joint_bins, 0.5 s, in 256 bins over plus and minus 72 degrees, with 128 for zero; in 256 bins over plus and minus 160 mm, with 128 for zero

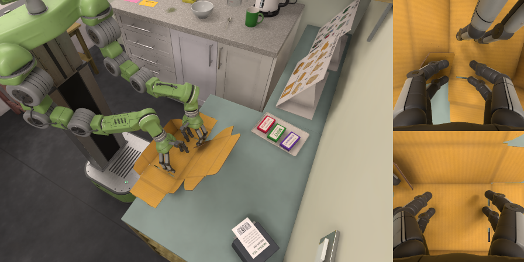R joints -21 -19 82 44 21 -100 142, 577 -54 26, 44 -1 -90, -3 -100 0, 100, tips 18 -58 147, 18 58 146, -18 58 147, -18 -58 147. L joints -9 7 62 43 54 -126 53, 599 75 40, 16 -19 -97, -98 3 -17, 38, tips 18 28 147, 18 -26 146, -18 -28 147, -18 28 147. Torso joints 591. Base. Camera 940 -464 976, -31 50 -81, 88 48 -4

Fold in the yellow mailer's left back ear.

128 128 128 128 128 128 128 203 128 128 128 128 128 128 128 128 128 128 128 128 127 128 128 128 127 129 128 82 128 128 128 128 127 129 128 128 128 128 128 128 128 128 128 128
